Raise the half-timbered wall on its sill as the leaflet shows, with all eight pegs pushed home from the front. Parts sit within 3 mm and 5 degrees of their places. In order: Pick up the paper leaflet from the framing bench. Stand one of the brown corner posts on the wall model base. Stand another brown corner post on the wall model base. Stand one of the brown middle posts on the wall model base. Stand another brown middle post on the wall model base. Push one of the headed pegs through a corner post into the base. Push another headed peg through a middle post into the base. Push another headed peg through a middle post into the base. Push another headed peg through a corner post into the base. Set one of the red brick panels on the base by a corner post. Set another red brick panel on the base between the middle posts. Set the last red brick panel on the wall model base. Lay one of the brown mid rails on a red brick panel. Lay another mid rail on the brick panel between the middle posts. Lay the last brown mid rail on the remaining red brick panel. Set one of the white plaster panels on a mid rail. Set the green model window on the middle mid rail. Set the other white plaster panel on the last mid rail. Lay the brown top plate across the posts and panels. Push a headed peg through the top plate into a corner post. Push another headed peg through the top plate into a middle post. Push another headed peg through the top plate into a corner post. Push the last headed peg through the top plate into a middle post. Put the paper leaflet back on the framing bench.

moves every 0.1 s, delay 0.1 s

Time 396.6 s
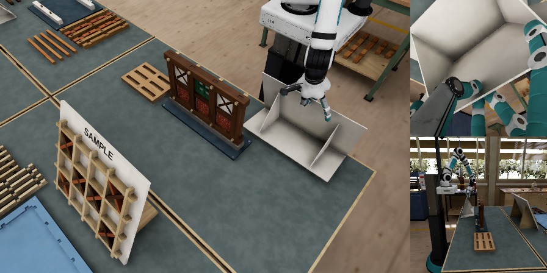C554 R590684424523594525565466568000t500494645i590471645m506507647r494507646l411471645e582540464

R488509489
R490508491m486485486r514485486
R493505494
R496503497
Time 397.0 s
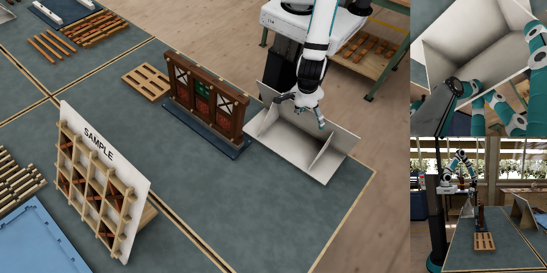C554 R585688418523594525564466568000t500493646i590471645m506506647r494507646l411471645e579544458

R498501499
hold
hold
R500500502t500514491m490489490r511489490
Rt500505497m496496497r504496497
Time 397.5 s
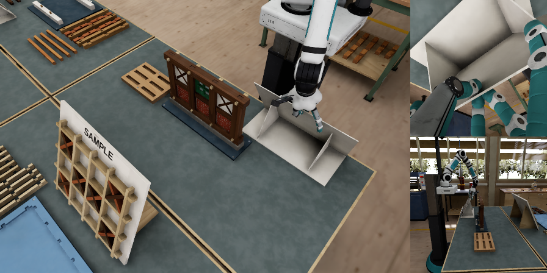C554 R584689416523594525564466568000t500493646i590471645m506506646r494507646l411471645e579545457

Rt500499500m500501500r500501500
hold
Rm500501500r500501500
Rt500500499m500501499r500501499
Rt500497499i503499499m502503499r499502499l497499499
Rt500493500i509497495m503505500r497505500l490497495
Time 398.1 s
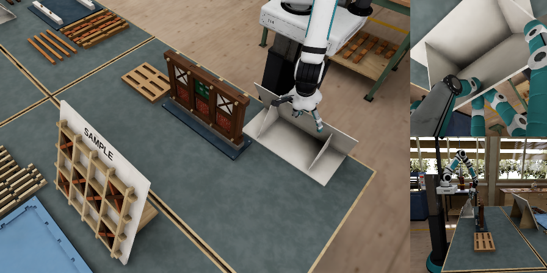C554 R584689417523594525565466568005t500490646i590471645m507508647r493508646l411471645e579545457

Rt500488499i513496492m505508500r495508500l487496492
Rt500486500i513496492m506509501r494510501l487496492
Rt500488500i512496491m507510500r493511500l489496492
Rt500493501i510497492m505508500r495508501l492497494
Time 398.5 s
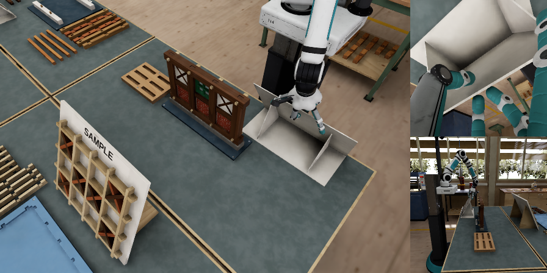C554 R584689417523594525565466568027t500476646i604466637m512516647r488517646l397467637e579545457

Ri507498494l493497494
hold
R499498501i502499498l496499497
R495487496l497499498
